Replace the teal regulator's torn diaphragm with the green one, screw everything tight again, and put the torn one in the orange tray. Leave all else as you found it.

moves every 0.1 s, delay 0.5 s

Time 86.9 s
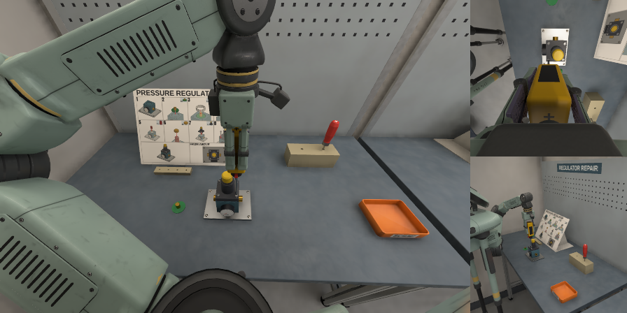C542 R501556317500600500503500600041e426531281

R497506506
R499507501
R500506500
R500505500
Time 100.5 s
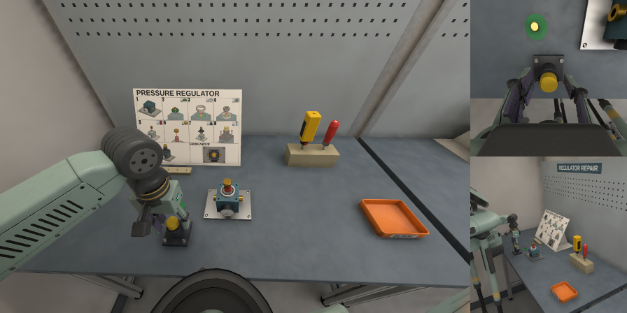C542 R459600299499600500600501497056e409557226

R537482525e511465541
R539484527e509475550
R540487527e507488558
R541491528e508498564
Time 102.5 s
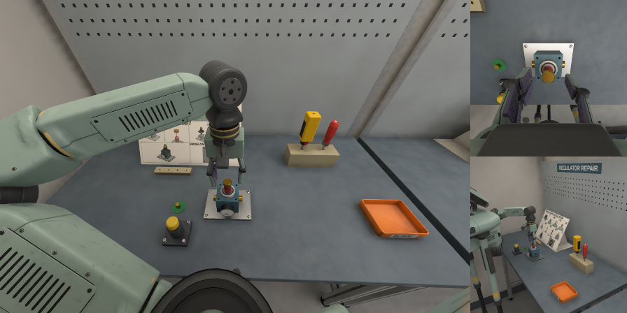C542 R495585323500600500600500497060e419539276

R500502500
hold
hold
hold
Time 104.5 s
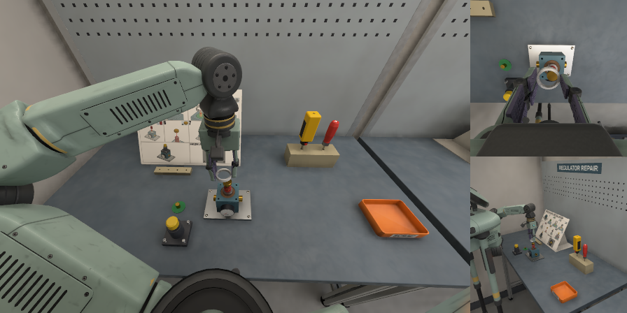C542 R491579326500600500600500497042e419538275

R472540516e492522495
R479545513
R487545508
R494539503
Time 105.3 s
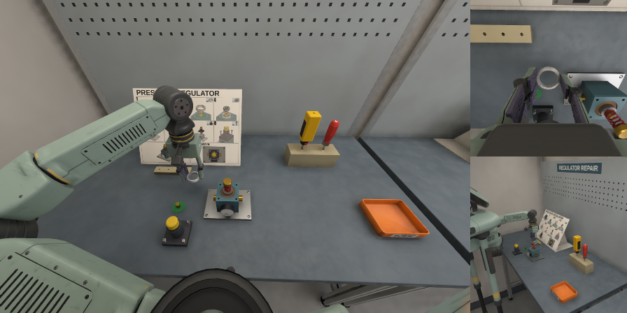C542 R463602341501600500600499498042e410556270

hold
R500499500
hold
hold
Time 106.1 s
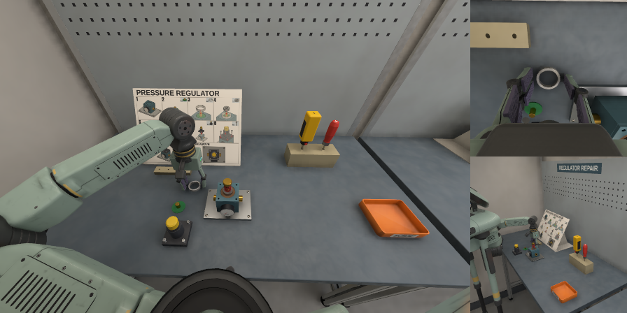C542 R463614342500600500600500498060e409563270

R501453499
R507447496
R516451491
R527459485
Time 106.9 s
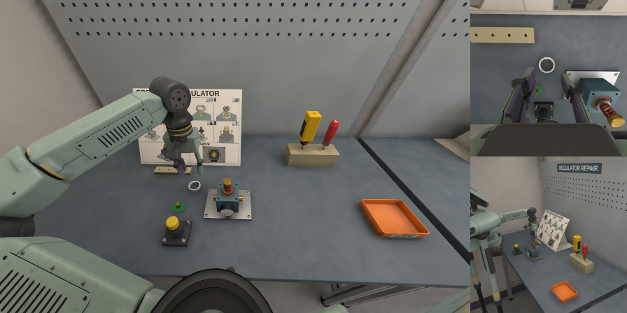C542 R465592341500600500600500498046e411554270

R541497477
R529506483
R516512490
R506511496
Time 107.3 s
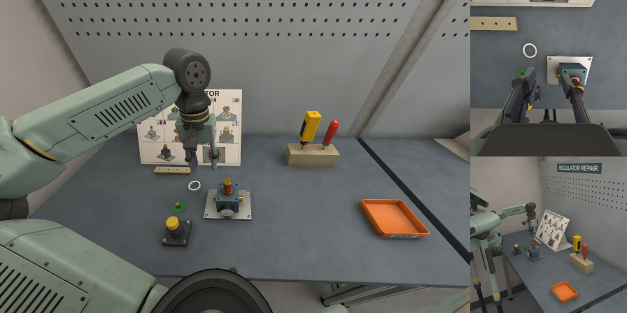C542 R480580332500600501600500498046e415544272

hold
hold
hold
R500513501e499502500
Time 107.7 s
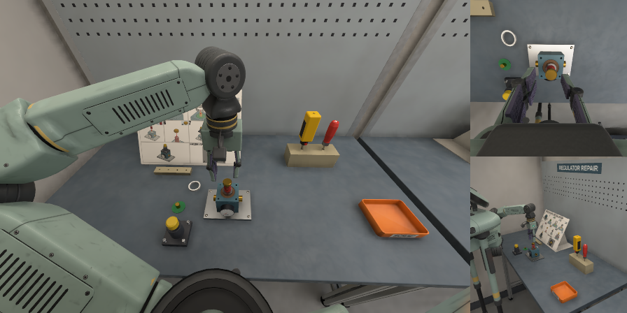C542 R494580324499600501600501498046e419538276

R500525501e497507501
R500531500e496510502
R500528500500501500500e496510502
R500519500
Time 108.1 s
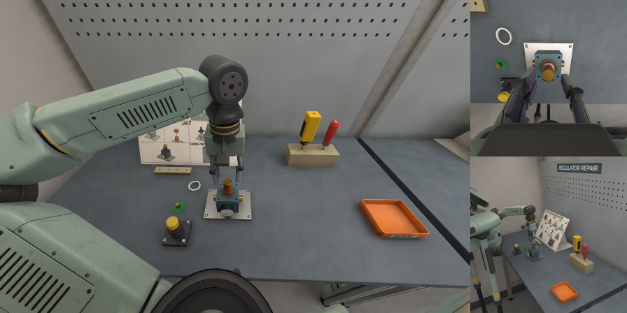C542 R495582323500600500600500498046e419538276

R500509500500500500477
R500504500
hold
hold
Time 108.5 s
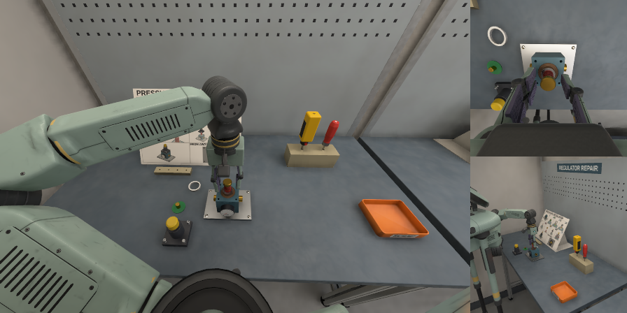C542 R495592323500600500600500497046e418541277

hold
hold
hold
hold
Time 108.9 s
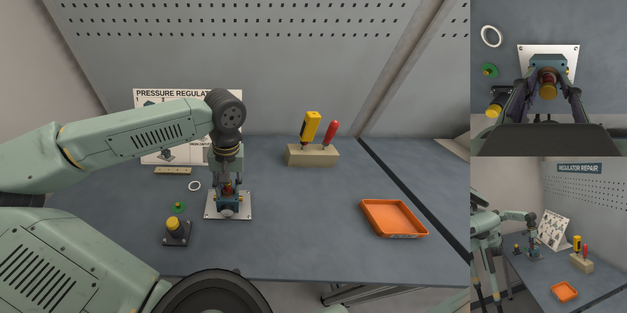C542 R495596323500600500600500497038e417543277

R500488499
R500477500
R497475505
R494482513
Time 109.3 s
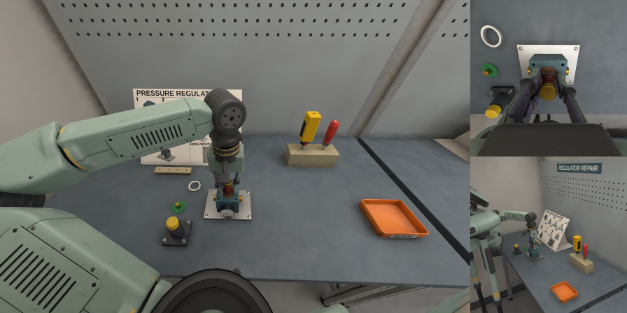C542 R495596323500600500600500497027e417543277

R489494525
R485507534
R482517539e500511512
R482524539e500512512
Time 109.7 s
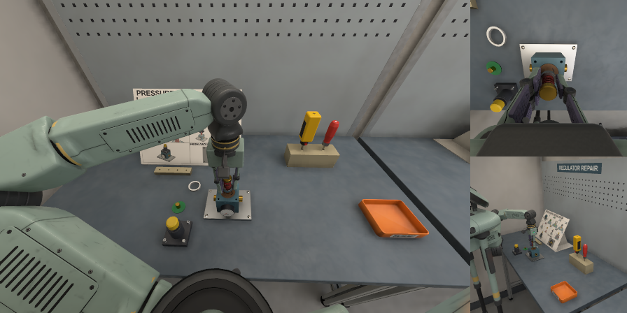C542 R495590324500600500600500497027e418542277

R484532534
R487539526
R492540516
R496536508
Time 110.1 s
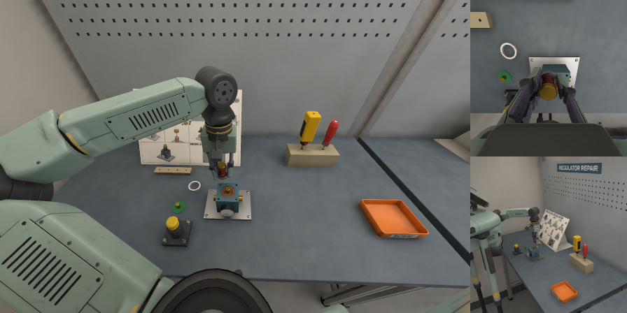C542 R490589335500600499600500497027e419542280

R499528502
R500518500
R500510500
R501505500500500500518
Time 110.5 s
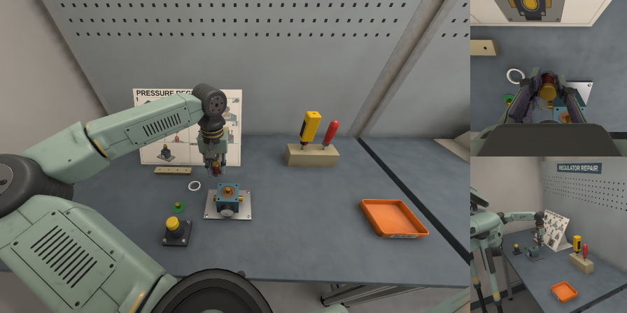C542 R483603347500600499600500497027e419549285

hold
R500499500
hold
hold
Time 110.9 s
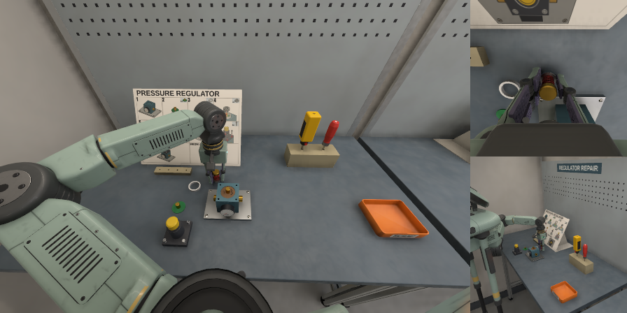C542 R483613349500600500600500497027e417555287

hold
hold
hold
R500489500
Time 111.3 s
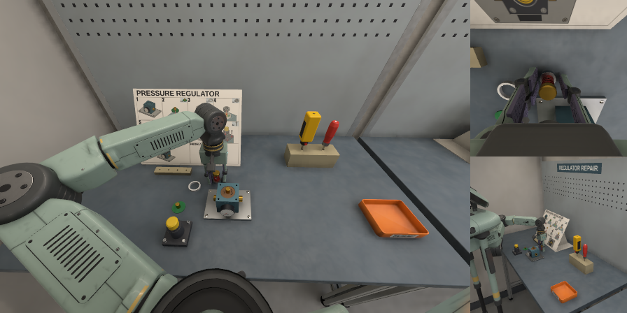C542 R483614349500600500600500497043e417555287

R500476500
R500466500
R500464499500500500484
R503467494
R506471487
R513476472
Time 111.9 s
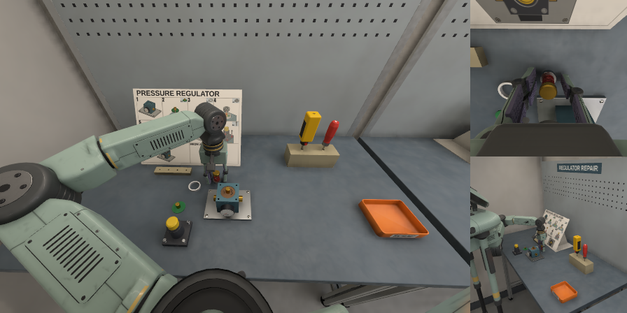C542 R483612349500600500600500497045e417555287

R519480460e499484483
R521484453e499484482
R520487456e499487484
R515497467
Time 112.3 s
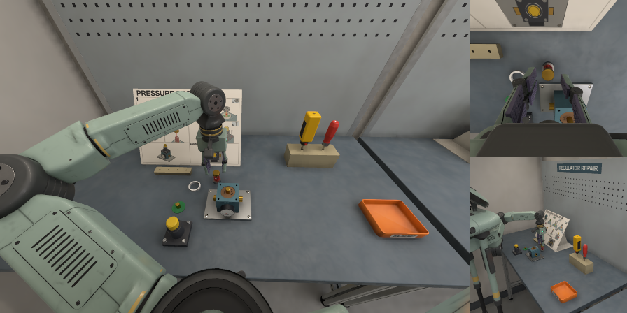C542 R483598348500600500600500497042e419549285

R509507481
R504508491
hold
hold
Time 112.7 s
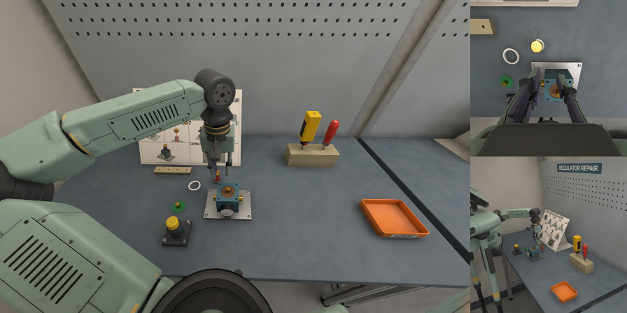C542 R490589333500600501600500497029e419542279

R500500500
R500502500
R500509500
R500515500
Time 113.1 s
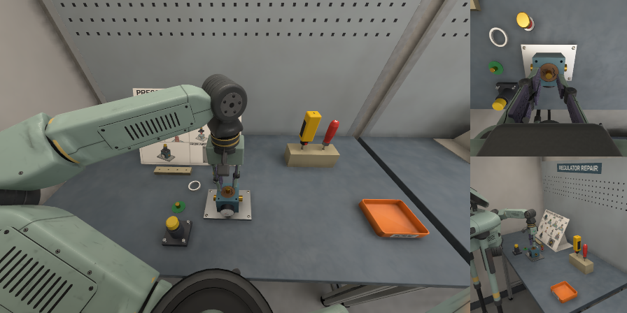C542 R494590323500600500600500497029e418541277

R501514500
R501508500500500500478
R500504499
hold
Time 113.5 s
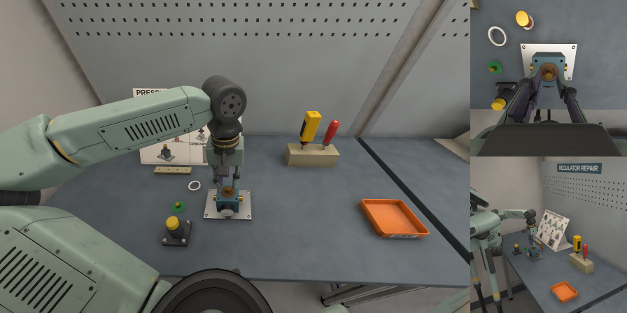C542 R494590323500600500600500497029e418541277

hold
hold
hold
hold
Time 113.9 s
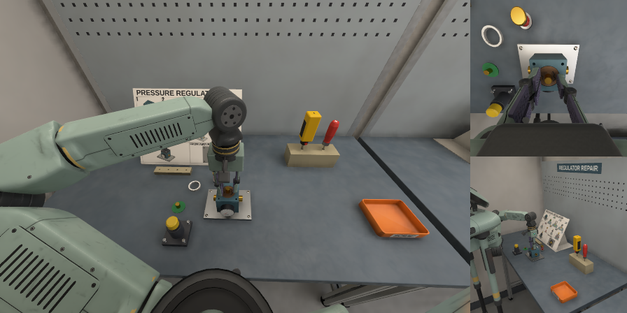C542 R495595323500600500600500497027e417543277

hold
R500494500
R501489501
R506485502
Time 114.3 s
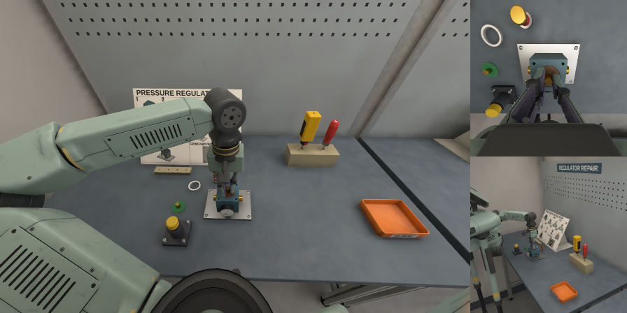C542 R495595323500600500600500497012e417543277

R513486504
R526495508e514501531
R537507511e520505543
R544514514e526509550
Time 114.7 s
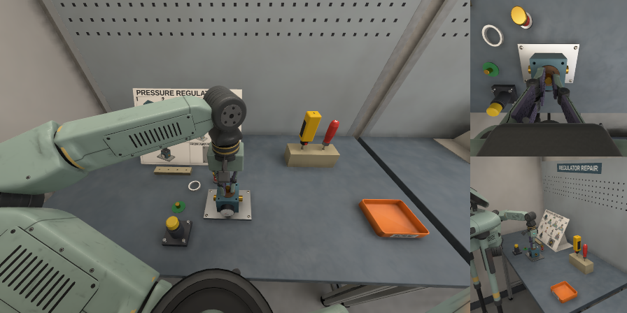C542 R495594323500600500600500497011e417543277

R545516514e529511548
R542523512e528512542
R536531511
R524535507
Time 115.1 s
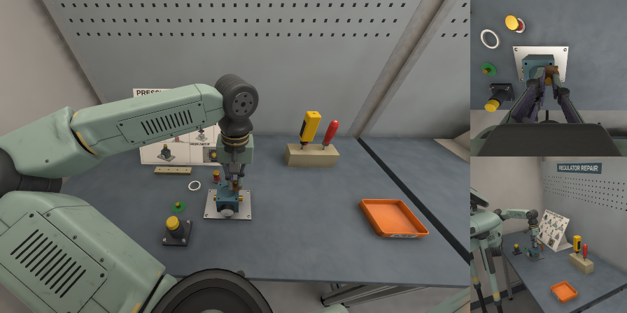C542 R502590326500600500600500497012e421541283

R513534504
R504527501
R501518500
R500510500
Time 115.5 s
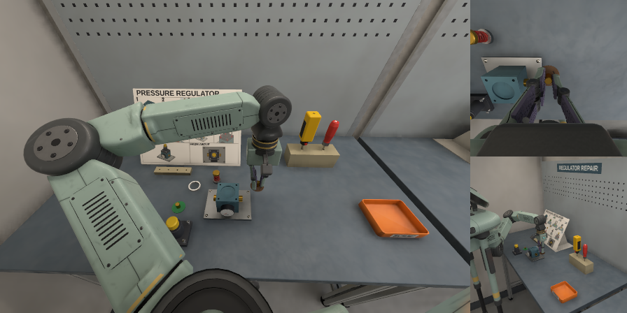C542 R520599331499600499600501497012e433545303

R500505500500500500518
hold
R499500500
hold
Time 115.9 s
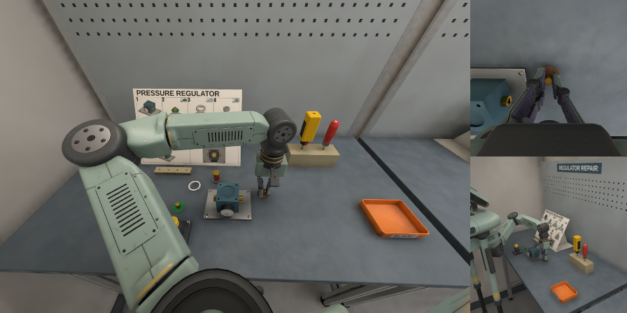C542 R525611332500600500600500497012e438549310

R500499500
hold
hold
hold
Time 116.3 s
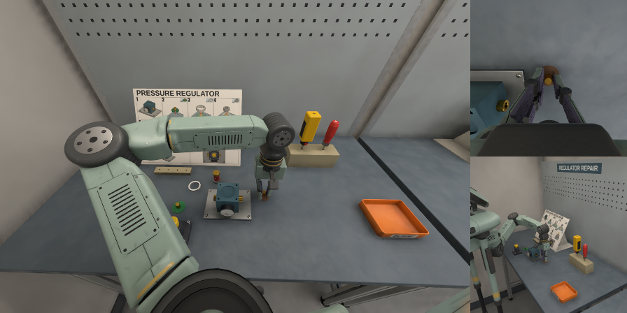C542 R525613332500600500600500497020e437550310

hold
R500489500
R500476500
R498461500
R496455499
R488457498
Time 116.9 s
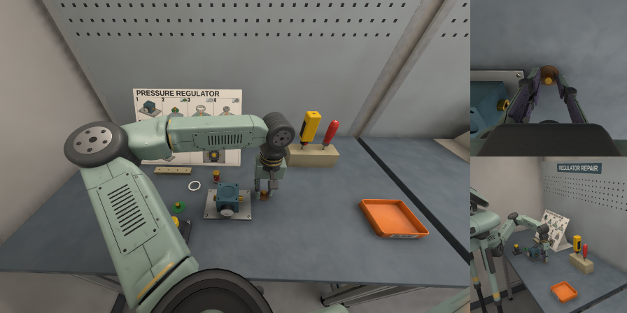C542 R525613332500600500600500497030e437550310

R478466496500500500500
R464479495
R453489493e467507465
R447497491
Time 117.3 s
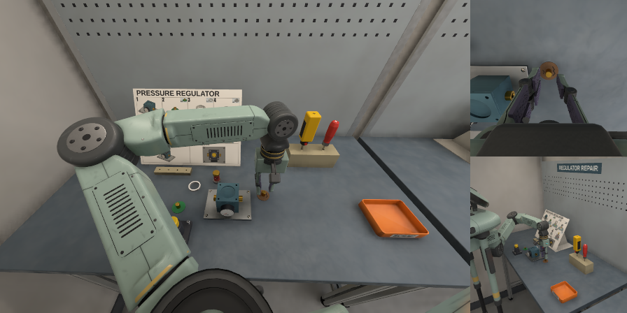C542 R525604332500600500600500497030e437547309

R446500491
R445501491e469517457
R445501491e474504448
R446503491e478502446
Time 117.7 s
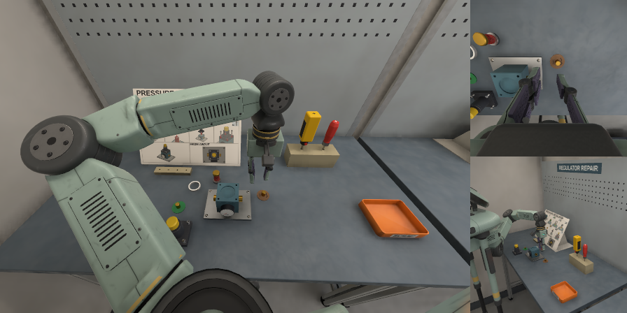C542 R516589331500600500600500497030e432543301

R446506491e483499444
R449513492e486506450
R449519492e490506451
R454526493e492509456
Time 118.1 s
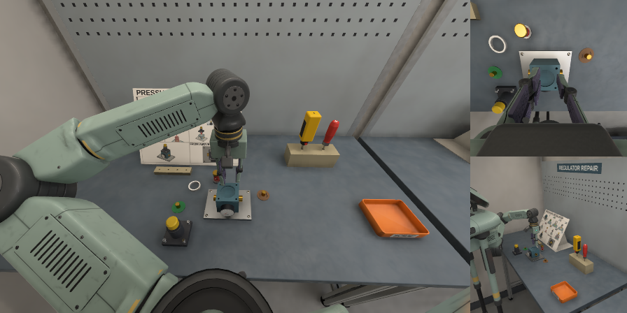C542 R494588327501600500600499497030e417550284

R458532493e494513463
R472532495
R485528498
R494517500
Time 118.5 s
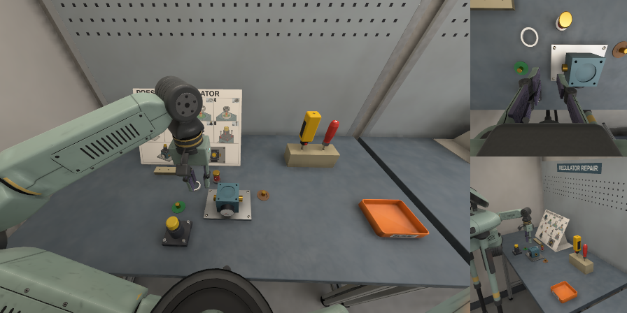C542 R471591324501600500600499497030e409551261

R498506500
hold
hold
R500509500
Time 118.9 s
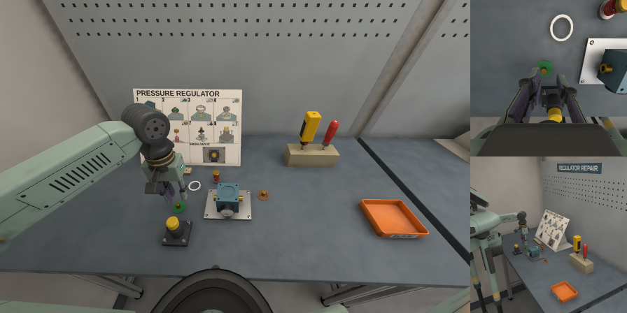C542 R455603321501600500600499497030e407557246

R500517500
R500515500
R500508501500500500478
hold
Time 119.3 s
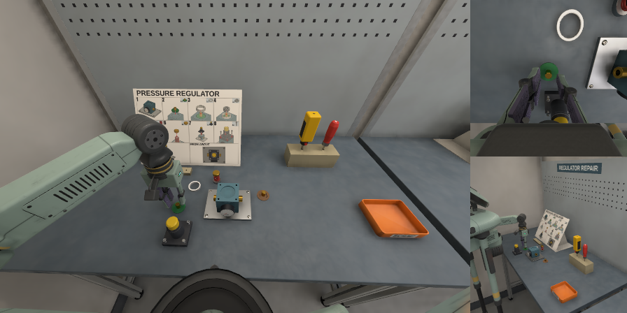C542 R453608321500600500600500497030e406560245

R500502500
hold
hold
hold
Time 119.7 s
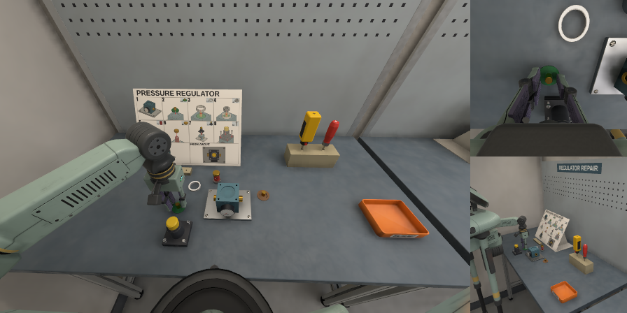C542 R453613321500600500600500497030e406562245

hold
hold
R500495500
R501488500
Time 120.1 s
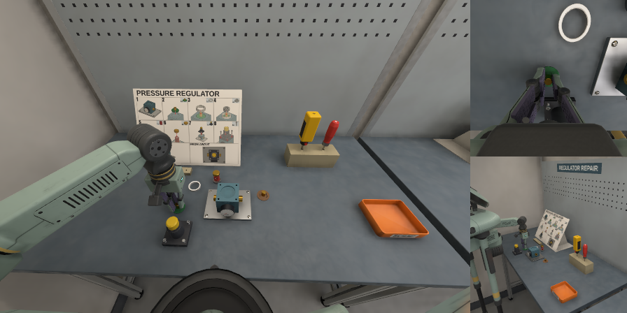C542 R453613321500600500600500497012e405563245

R505477500
R510469501
R521468502
R532474502
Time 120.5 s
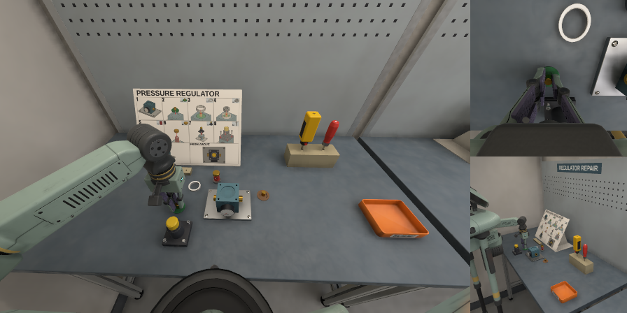C542 R453613321500600500600500497011e405563245

R542480502e509475527
R547483502e512474530
R550485503e514475534
R550486503e516477535
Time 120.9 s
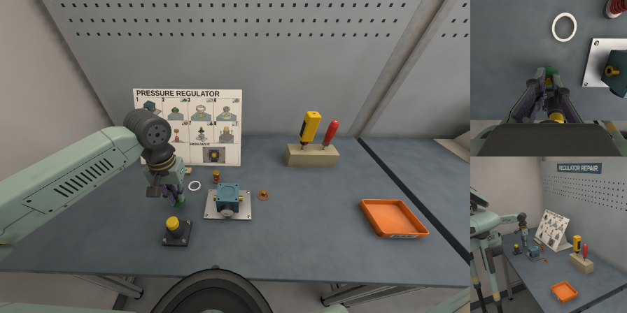C542 R456603321500600500600500497011e406558246

R546487503e515484536
R539490503e512498538
R528501502e507505530
R516511501e503506516
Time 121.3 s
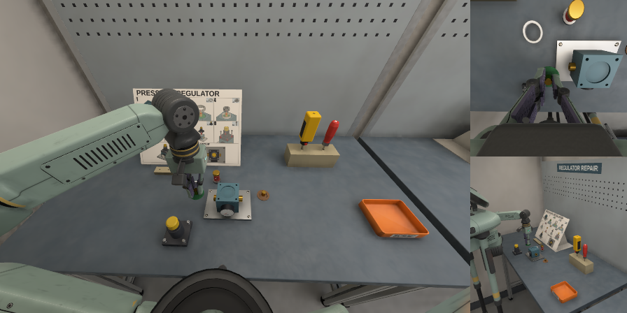C542 R474594322499600500600501497011e410548257

R507511500
R502506500
hold
hold
